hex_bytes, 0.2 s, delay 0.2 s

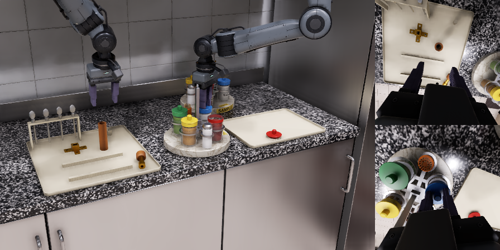R 64 553 1487, -1 100 0, 56 0 83, 25. L -264 481 1327, -9 98 19, 90 0 44, 59. Base. Camera 1522, 0 39 92, 100 -1 0

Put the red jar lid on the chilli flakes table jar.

77D84C709800800800BD2800800800800800800606800800800
